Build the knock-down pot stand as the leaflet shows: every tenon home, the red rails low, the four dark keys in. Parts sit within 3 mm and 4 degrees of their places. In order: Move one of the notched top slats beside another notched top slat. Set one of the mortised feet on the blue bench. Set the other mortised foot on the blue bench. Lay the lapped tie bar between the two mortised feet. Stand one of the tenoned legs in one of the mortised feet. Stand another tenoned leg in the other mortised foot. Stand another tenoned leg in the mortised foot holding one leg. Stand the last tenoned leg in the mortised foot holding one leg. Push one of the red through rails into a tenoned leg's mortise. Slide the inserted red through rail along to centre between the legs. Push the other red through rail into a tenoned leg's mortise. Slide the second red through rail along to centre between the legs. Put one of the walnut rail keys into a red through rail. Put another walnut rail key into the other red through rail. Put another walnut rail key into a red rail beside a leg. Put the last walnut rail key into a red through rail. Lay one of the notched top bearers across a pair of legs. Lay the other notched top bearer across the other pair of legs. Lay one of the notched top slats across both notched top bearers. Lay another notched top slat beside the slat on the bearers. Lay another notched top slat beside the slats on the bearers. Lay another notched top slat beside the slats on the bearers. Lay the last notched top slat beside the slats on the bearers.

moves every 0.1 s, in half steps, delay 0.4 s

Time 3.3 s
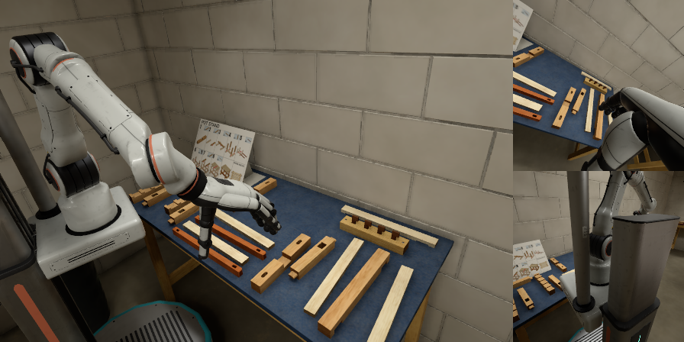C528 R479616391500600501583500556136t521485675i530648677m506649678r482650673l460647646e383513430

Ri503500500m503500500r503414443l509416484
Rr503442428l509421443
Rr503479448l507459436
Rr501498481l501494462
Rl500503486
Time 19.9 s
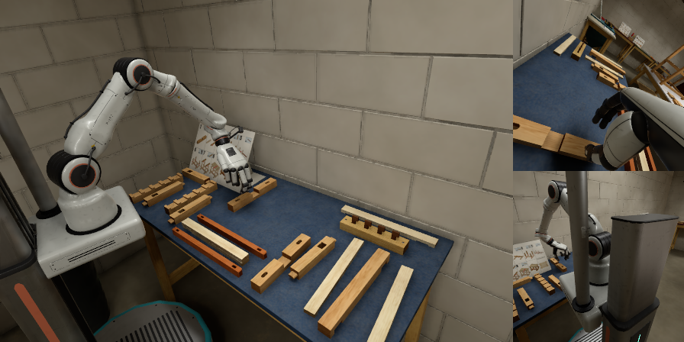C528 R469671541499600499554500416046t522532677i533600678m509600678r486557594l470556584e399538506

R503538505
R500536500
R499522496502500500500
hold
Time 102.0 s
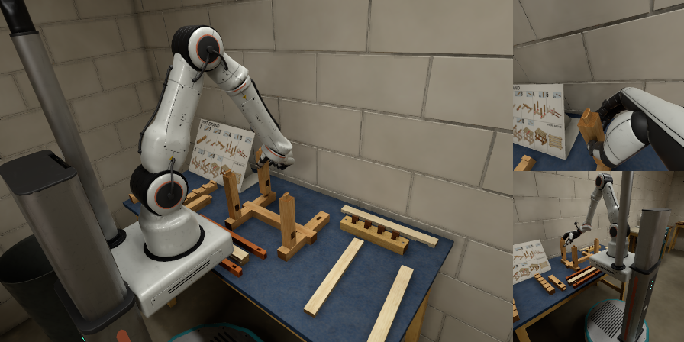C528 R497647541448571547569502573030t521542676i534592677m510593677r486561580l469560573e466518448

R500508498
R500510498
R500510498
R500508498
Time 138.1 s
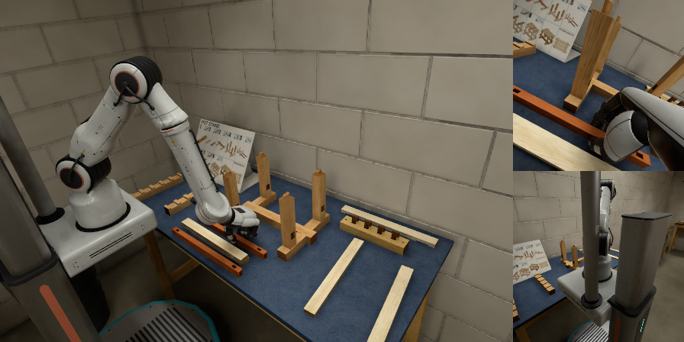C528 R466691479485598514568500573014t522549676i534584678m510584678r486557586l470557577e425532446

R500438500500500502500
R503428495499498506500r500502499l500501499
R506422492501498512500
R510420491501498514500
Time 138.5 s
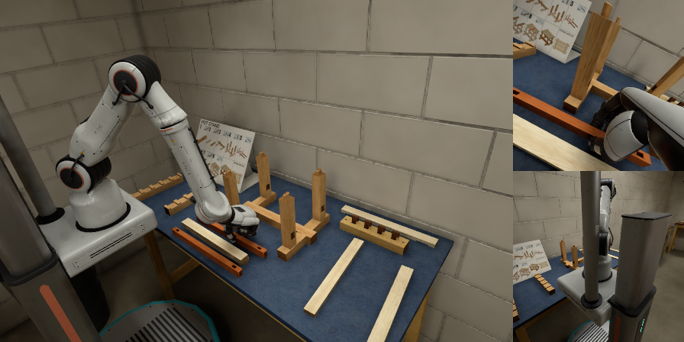C528 R466689479485598514568500573014t522549676i534584678m510584678r486558581l469558574e424531447

R512418489502498516500r499502499
R513412487500500516500
R519406483498500517500
R523402482497500515500
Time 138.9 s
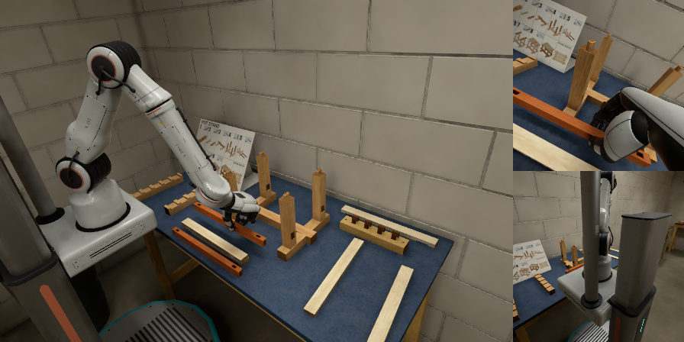C528 R467673478480597515568503574014t522549676i534584678m510584678r486560580l469559572e413522448

R528400479499500513500
R534400478498502511500
R544404477
R555408479500502502500
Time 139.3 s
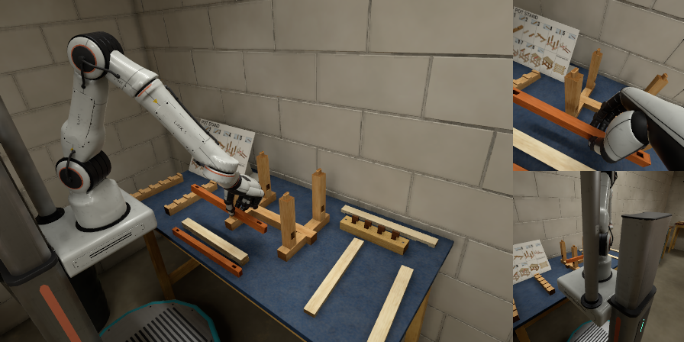C528 R470654475470594514567510574014t522549676i534584678m510584678r485561579l469559572e403516449

R566418482501502496500
R576432490504500489500
R582446499504498483500
R583458505504498481500
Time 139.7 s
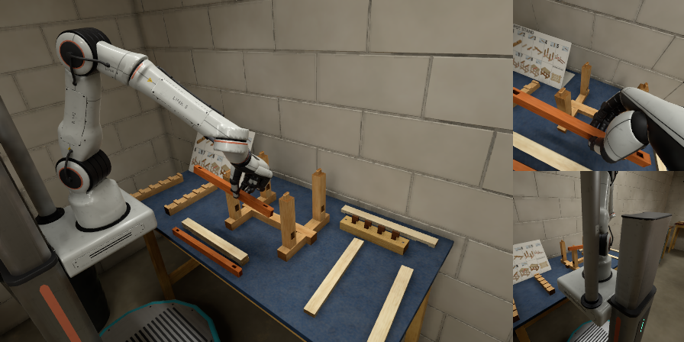C528 R478633470466593514567514573014t522549676i534584678m510584678r485561579l469559572e397513450

R578470508504498481500
R568478511504498481500
R551484508503500485500
R522492505
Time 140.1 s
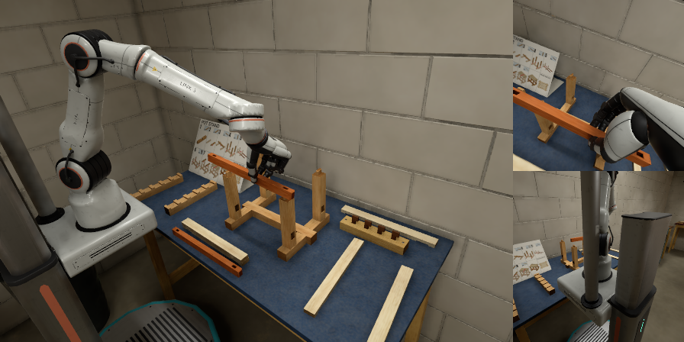C528 R496620469475596515568506573014t522549676i534584678m510584678r485561579l469559572e400514449

R502496501
hold
R498496499500500498500
B501498500
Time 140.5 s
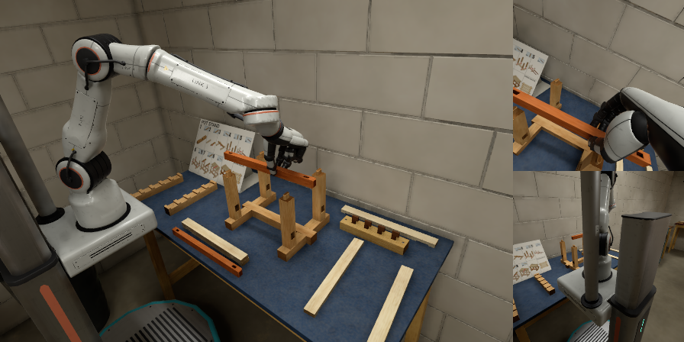C528 R510616471485597517567498574014t522549676i534584678m510584678r485561579l469559572e406517449

B505491500
B510481500
B515471500
B519463500
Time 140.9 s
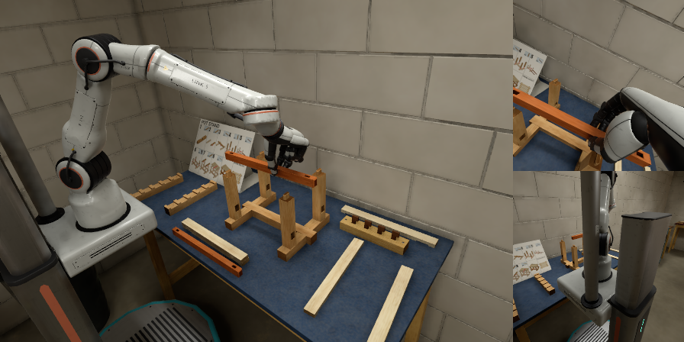C528 R510616471486598517567497574014t522549676i534584678m510584678r485561579l469559572e406517449

B523456500
R500500500 B526450500
B529446500
B531443500
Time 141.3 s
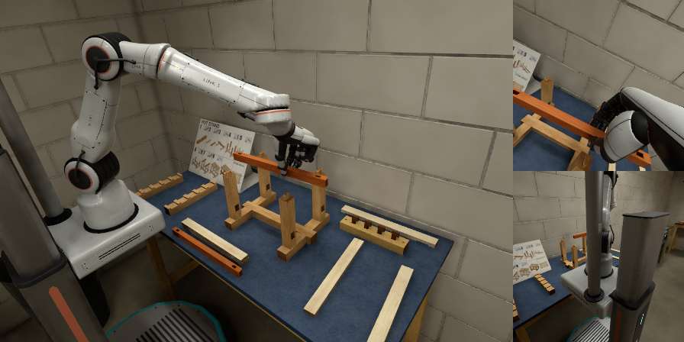C528 R520616468486598516567497574014t522549676i534584678m510584678r485561579l469559572e413517446

B531442500
B531441501
B529444501
B527448500
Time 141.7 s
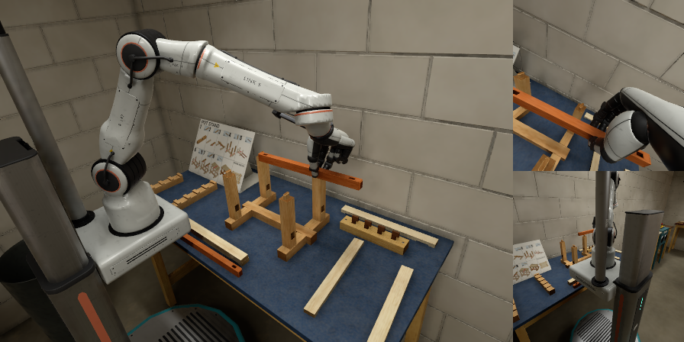C528 R544616461486598517567497574014t522549676i534584678m510584678r485561579l469559572e437517440

B524453500
B521460500
B517468500
B513477500
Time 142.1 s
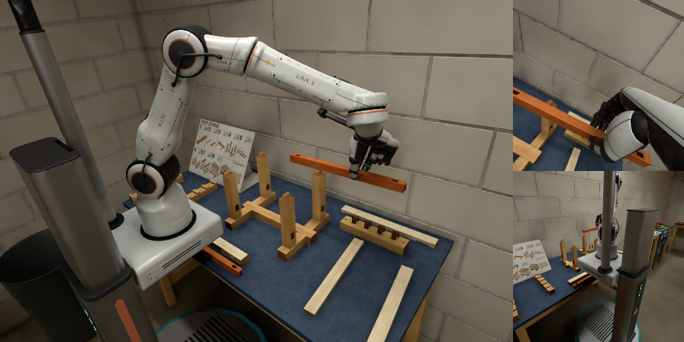C528 R572616454486598517567497574014t522549676i534584678m510584678r485561579l469559572e464517433

B507487500
hold
hold
hold
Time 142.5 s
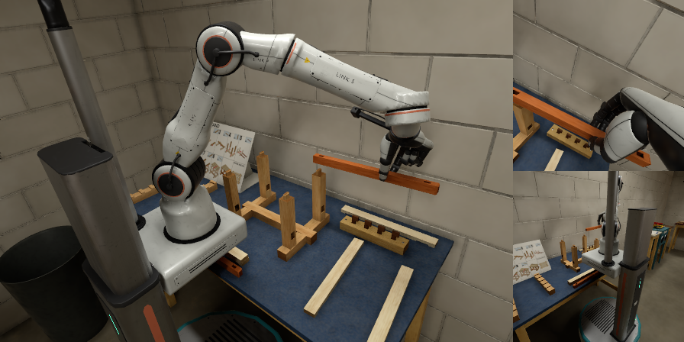C528 R590616449486598517567497574014t522549676i534584678m510584678r485561579l469559572e483517427

hold
R509528494
R515558486500502502500
R521582483
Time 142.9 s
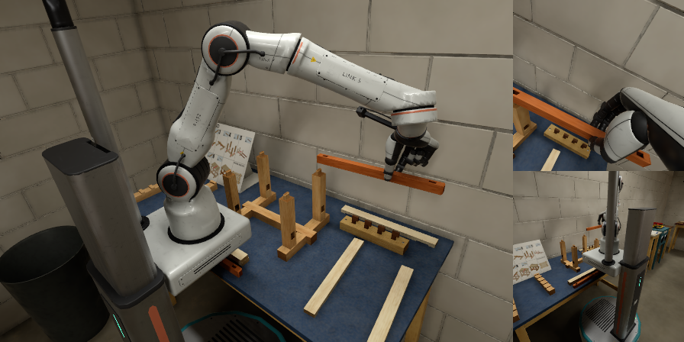C528 R591616448486598517567497574014t522549676i534584678m510584678r485561579l469559572e487517426

R525586482500502502500
R523590482498504500500
R521592483
R519592483
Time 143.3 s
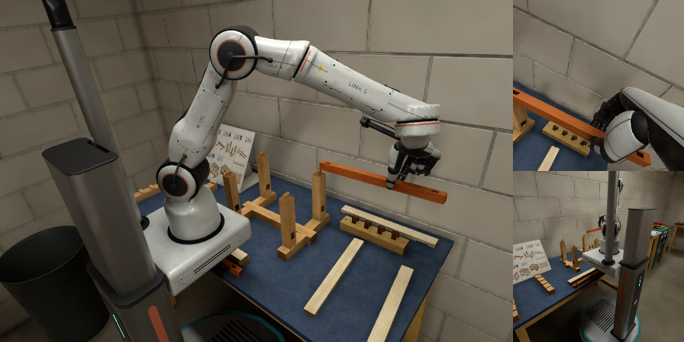C528 R594625446485597517568498573014t522549676i534584678m510584678r485561579l469559572e491519425

R519590485
R518586488
R514580490
R507576496497500497500
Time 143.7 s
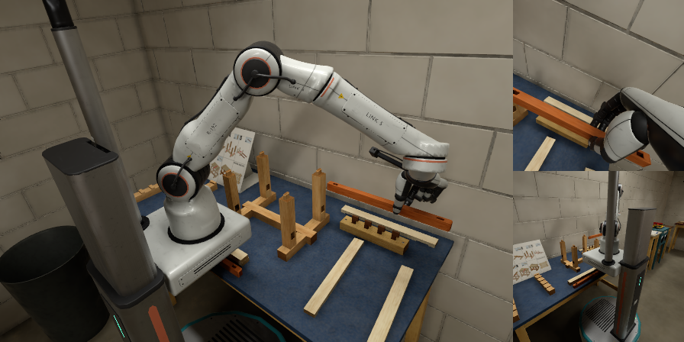C528 R599645443484597516569499572014t522549676i534584678m510584678r485561579l469559572e502528422

R501564504
R487542515t504533487m498481491
R473522525
R470506528
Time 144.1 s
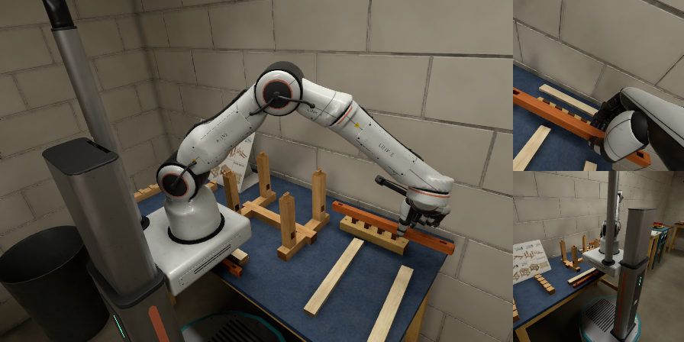C528 R603664440484597516569499572014t522549676i534584678m510584678r485561579l469559572e512539419

R471498527
R481496517
hold
hold
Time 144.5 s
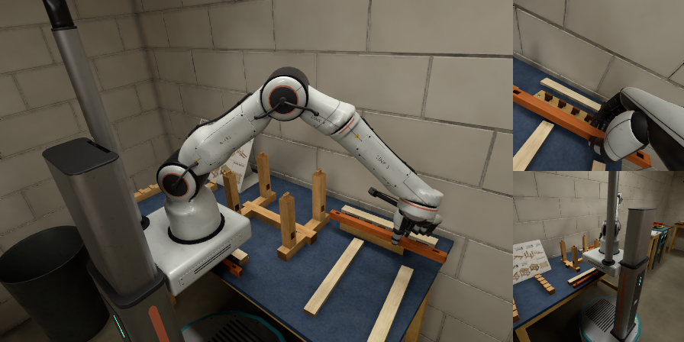C528 R600673444485598515569499572014t522549676i534584678m510584678r485561579l469559572e515543420

hold
R497498505
R496498509502498501500
R495498512
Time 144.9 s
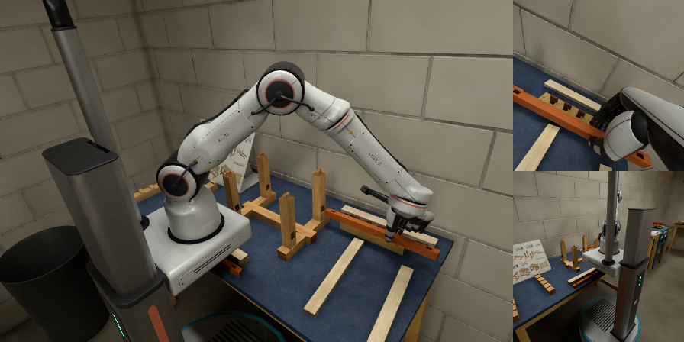C528 R597673446485598515569499572014t522549676i534584678m510584678r485561579l469559572e513540422

R494496510502500500500
R495496512504500499500
R492496510
R490498509
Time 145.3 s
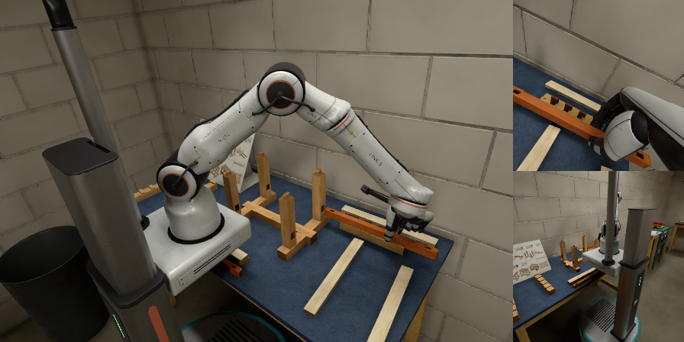C528 R597673448484598516568499573014t522549676i534584678m510584678r485561579l469559572e514540422

R490498509
R490498509
R490496509
R490496509
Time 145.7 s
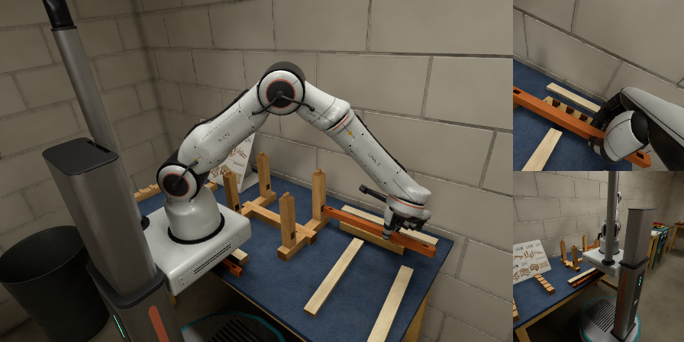C528 R596673450485597517568498573014t522549676i534584678m510584678r485561579l469559572e514540422

R491498506
hold
R496496501
hold
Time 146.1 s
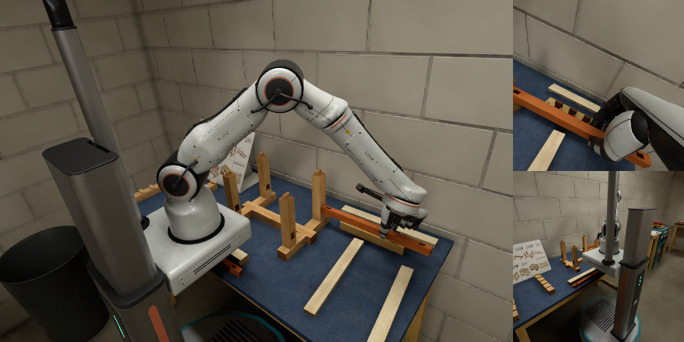C528 R594673452485597517568498573014t522549676i534584678m510584678r485561579l469559572e513539423

hold
R486498511
R473498523
R461498534
R458498539
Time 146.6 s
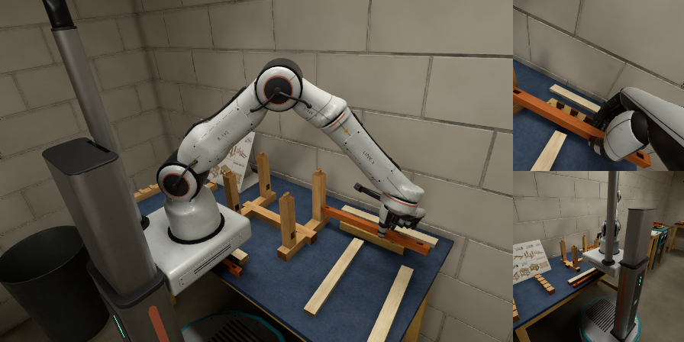C528 R593673452485597517568498573014t522549676i534584678m510584678r485561579l469559572e513538424

R456498541
R456496539
R454496542
R454498542
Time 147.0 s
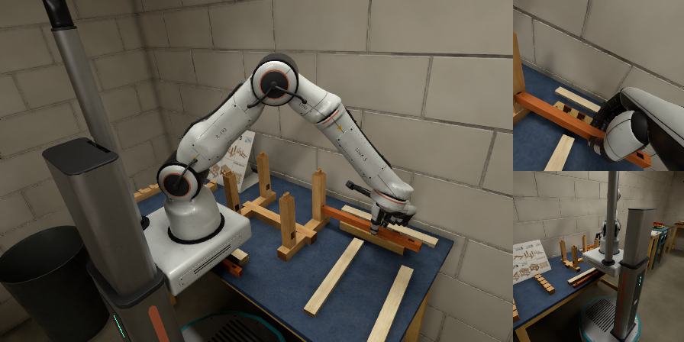C528 R587673458485597517568498573014t522549676i534584678m510584678r485561579l469559572e511536426

R454498542
R456498539
R454498540
R456498539
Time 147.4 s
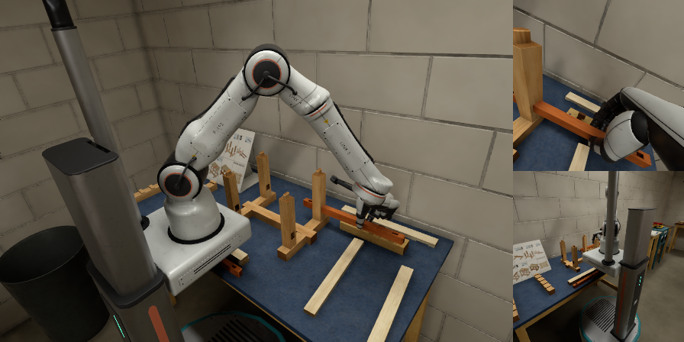C528 R578673467485597517568498573014t522549676i534584678m510584678r485561579l469559572e506531430

R456498541
R458496539
R461498534
R466498531
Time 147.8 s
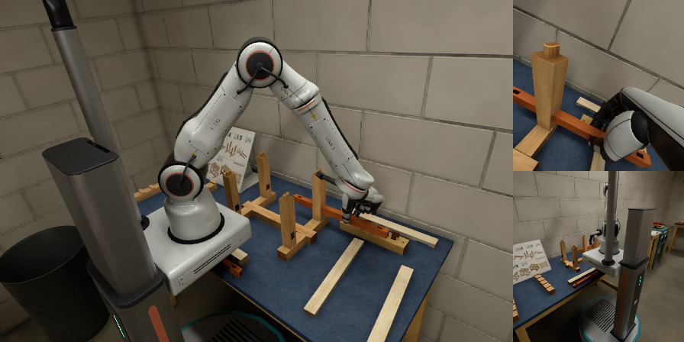C528 R569673475485597517568498573014t522549676i534584678m510584678r485561579l469559572e502527434

R473498525
R478498520
R486498510
hold
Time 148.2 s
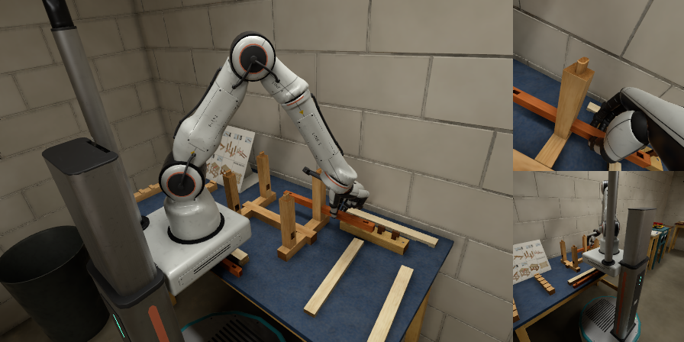C528 R560673483485597517568498573014t522549676i534584678m510584678r485561579l469559572e498524439

hold
hold
hold
Rt502525491i498488496m498486494
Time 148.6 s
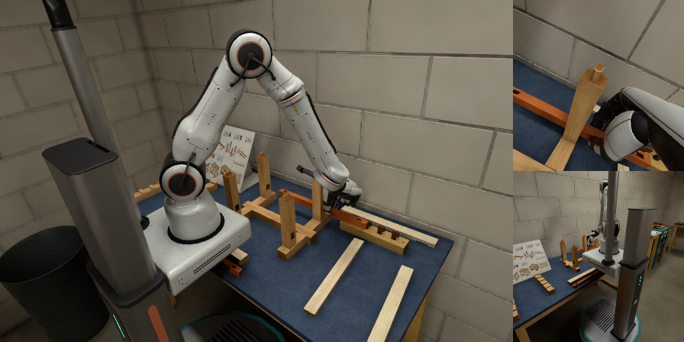C528 R556673487485597517568498573014t522549676i534584678m510584678r485561579l469559572e496523441

Rt500509498i499496499m499495498
Rt500499500i500501500m501500500
Rt500499500i500501500m501501500
Rt500499500i500502500m500502500
Rt500499500i500502500m500502500
Rt500495500i500506500m500506500r500499502l500499502
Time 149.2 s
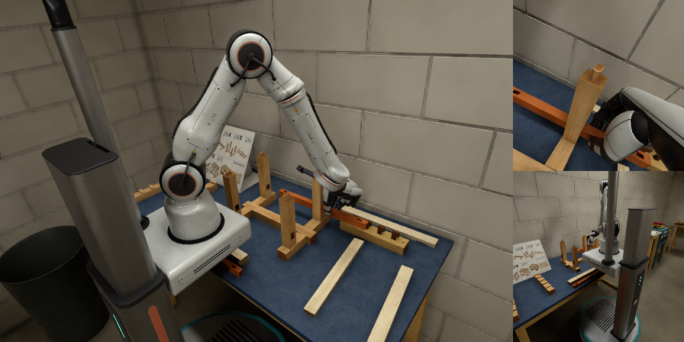C528 R556673487485597517568498573015t522548676i534584678m509584678r485561579l469559572e496523441

Rt500493500i500506500m500507500r500500505
Rt500495500r500499506l501497507
Rr501495506l501499504
Rr501496506l501498507
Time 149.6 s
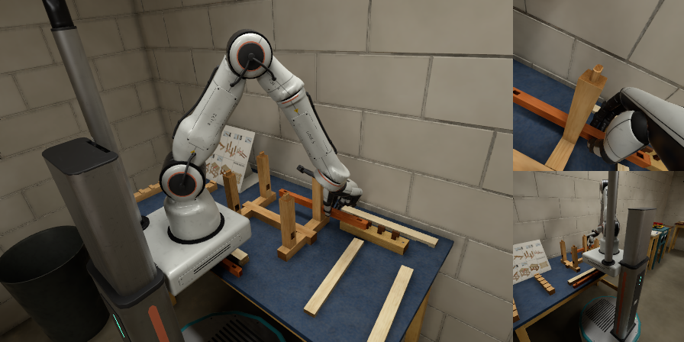C528 R556673487485597517568498573020t522545677i534587678m510587678r485561579l469559572e496523441

Rm499500500r500501505l501499506
Rr500501505
hold
Rr500499502l501500501
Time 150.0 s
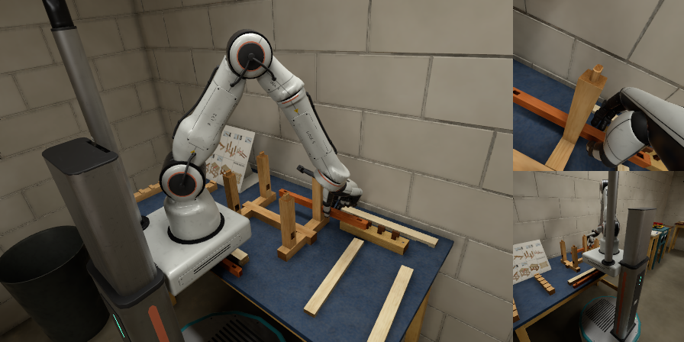C528 R556673487485597517568498573032t522540677i534592678m510593678r486557587l469557578e496523441

R500500498i499501500
R510500489505500505500r500500501
R524500478509500510500
R537500465514500515500
R541502457517500521500
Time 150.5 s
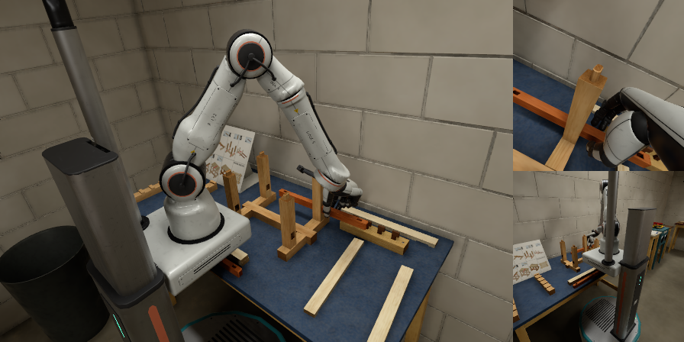C528 R556673487485597517568498573032t522539677i534592678m509593678r486557593l470556584e496523441

R546504450520500524500
R548506450520500524500
R544506453519500520500
R539506458517500519500
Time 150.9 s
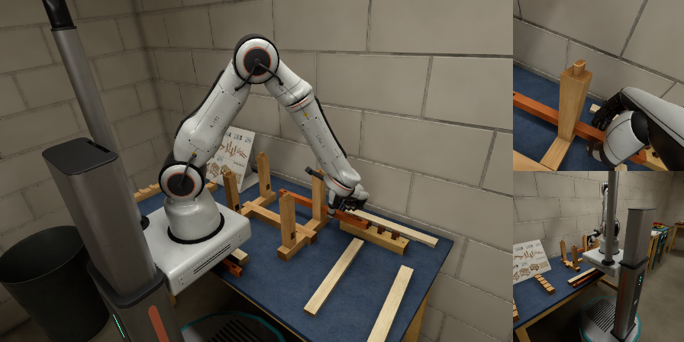C528 R561673483478595523568498573033t522539677i533593678m509593678r486557594l470556584e502527437

R534504463514500517500
R530502468514502515500
R526502471511502514500
R521504477509500510500
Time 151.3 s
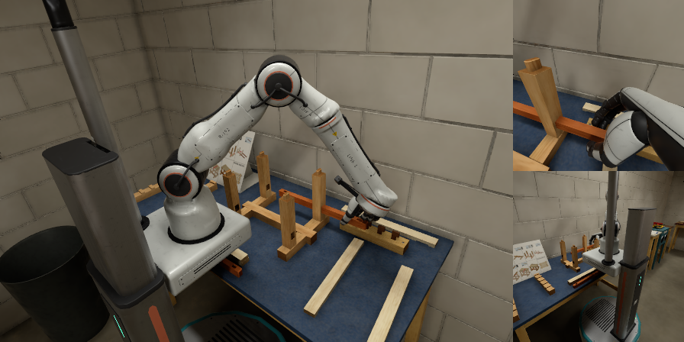C528 R570674473462585536568499573033t522539677i533593678m509593678r486557594l470556584e514539428

R519502483508500508500
R513500487508500506500
R506500490
hold
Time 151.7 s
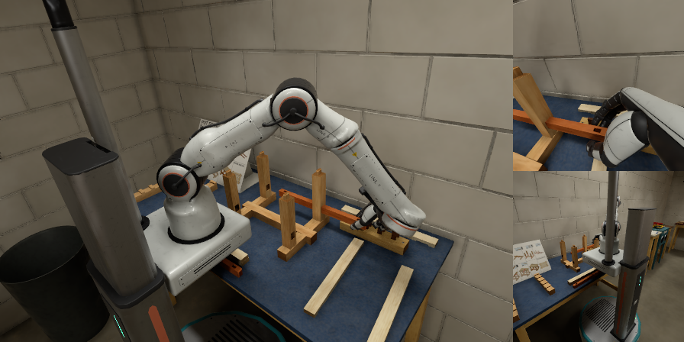C528 R577674466452576545568500573033t522539677i533593678m509593678r486557594l470556584e521551421

hold
hold
Rt500503500i500497500m500496500
Rt500505500i500495500m500494500
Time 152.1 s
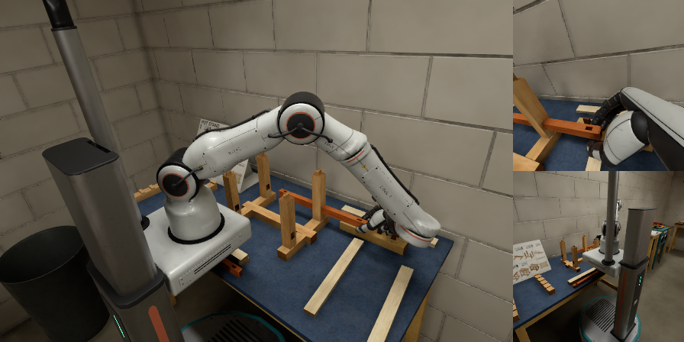C528 R580675463449571548568500573033t522539677i533593678m509593678r486557594l470556584e524557419

Rm500494500
R498498500t500504500i500495500m500494500
Rt499504500i500495500m500494500
Rt499504500i500495500m500494499
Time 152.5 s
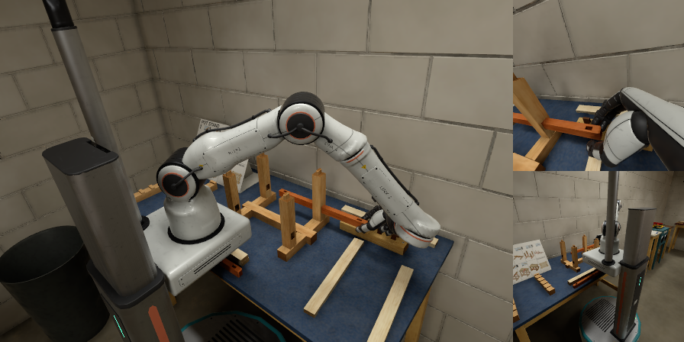C528 R580675463449571548568500573029t522541677i533592678m509591678r486557594l470556584e524557419

Rt500499500i500495500m500499499
Rt500502499i500499500m500498499
Rt501516496i499494498m500492497r500500498l500500498
Rt503530490i498488495m499486494r500500496l500500496
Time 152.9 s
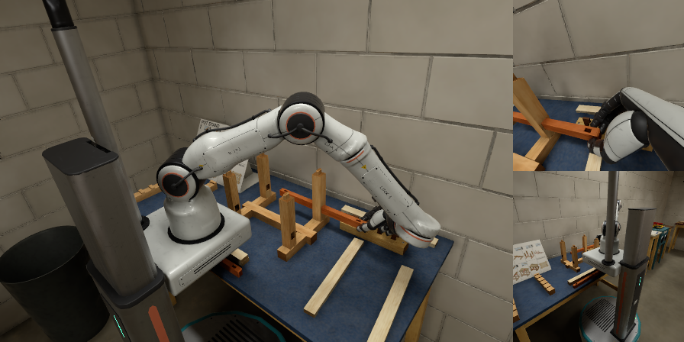C528 R580675463449571548568500573018t521545677i533585678m509584679r486557594l470556584e524557419

Rt504538485i497483493m499482492r500500496l501500496
Rm499482491r500500496l501501496
Ri497482493r499500496l501501496
Rr499500496
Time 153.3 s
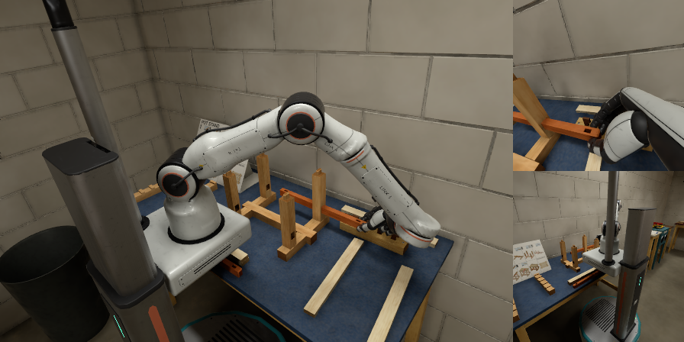C528 R580675463449571548568500573015t522546677i533583678m509583678r486557592l470556583e524557419

Rr500501496l500501497
R495498503r500501496l500501497
R483498516
R472498531500498500500r500501497l500501497
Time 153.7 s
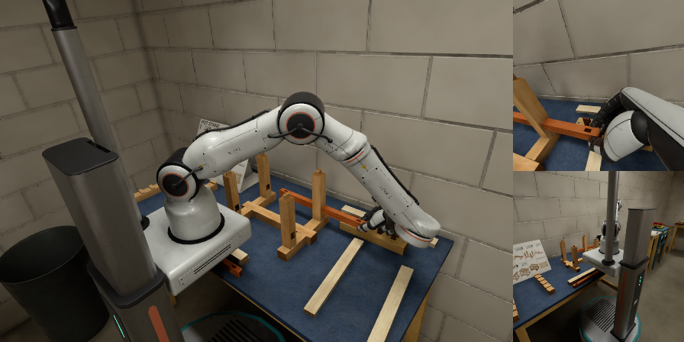C528 R580675463449571548568500573014t522548676i533583678m509582678r486557587l470557578e524557419

R466498537
R467496534502498500500r499502498l500501498
R470496532502498500500
R477498526
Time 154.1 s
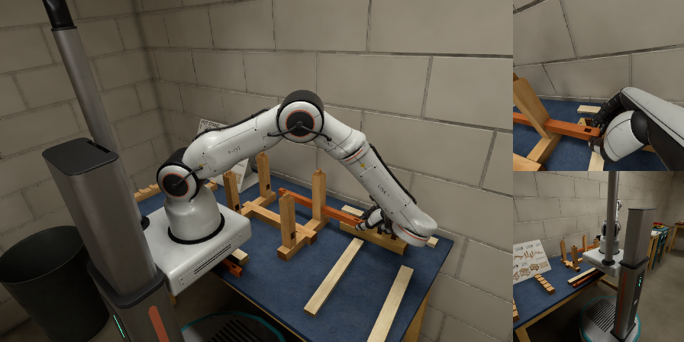C528 R578675466449571548568500573014t522548676i533583678m509582678r486558583l470558575e523556419

R485498514500498500500r500502499
hold
hold
hold
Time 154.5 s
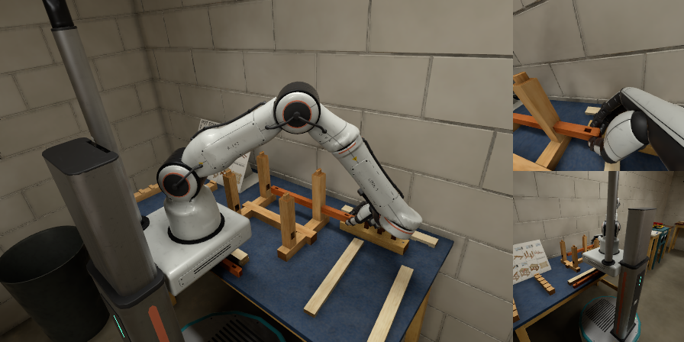C528 R572675473448571547567499574014t522548676i533583678m509582678r486560580l469559572e522552423

R496498501
R493500504
R489500507502502500500
R490498509
R490498509
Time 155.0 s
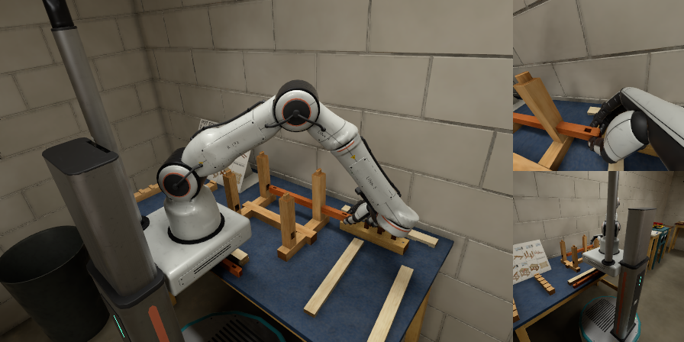C528 R571675474448571547566499575014t522548676i533583678m509582678r486561580l469559572e521551424

R488498509
R490498509
R490498509
R490498509
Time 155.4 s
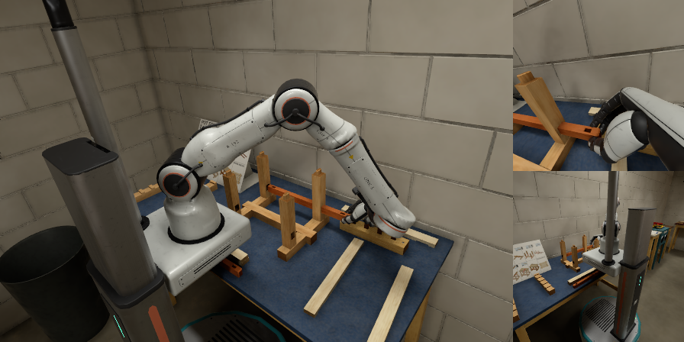C528 R569675475448571548567498574014t522548676i533583678m509582678r486561580l469559572e521551424

R489498507
hold
hold
hold
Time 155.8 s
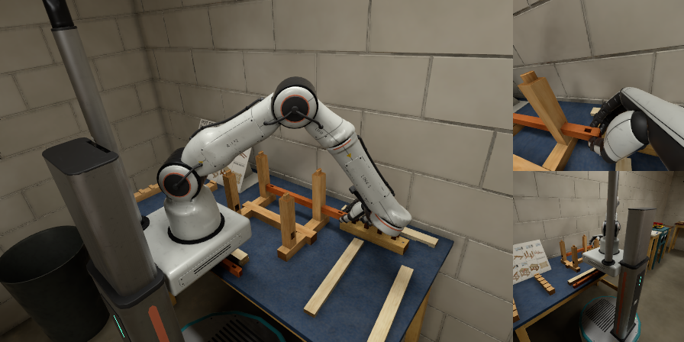C528 R567675477448571548567498574014t522548676i533583678m509582678r486561580l469559572e521550425

hold
R488498511
R476498520
R468498528
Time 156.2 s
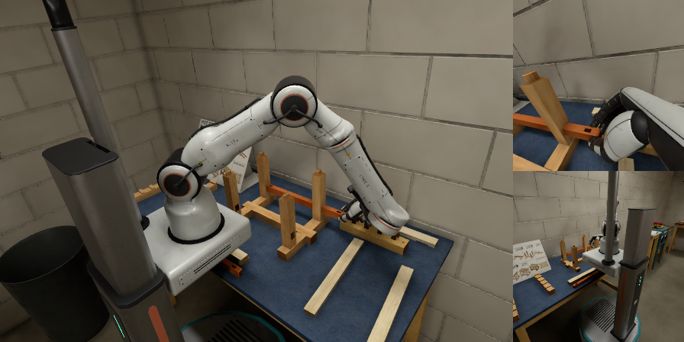C528 R567675478448571548567499574014t522548676i533583678m509582678r486561580l469559572e520549426

R466498531
R468498528
R469498526500500502500
R476498522
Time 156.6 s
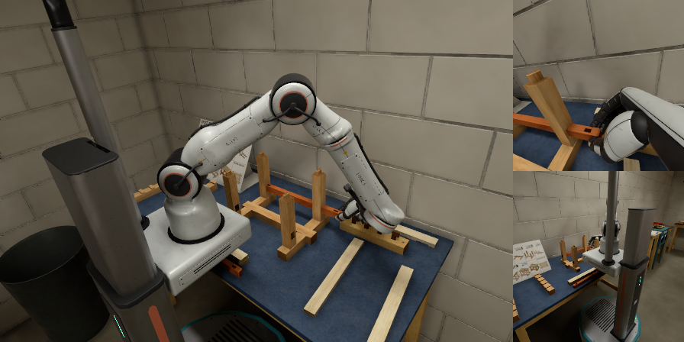C528 R563675481448571548567499574014t522548676i533583678m509582678r486561580l469559572e520548427

R481498517
R488498509
hold
hold
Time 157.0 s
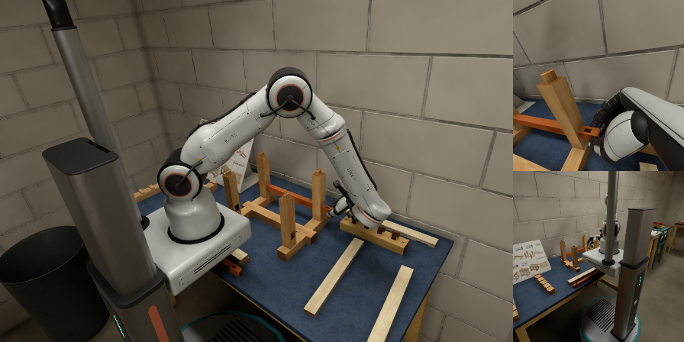C528 R557675487448571548567499574014t522548676i533583678m509582678r486561580l469559572e518545430

Rt503528490i498487495m499486494
Rt501510497i499495498m499495498
Rt500499500i500501500m500501500
Rt500499500i500501500m500501500
Rt500499500i500502500m500502500
Rt500499500i500502500m500502500
Rt500495500i500505500m500507500r500499502l500499502
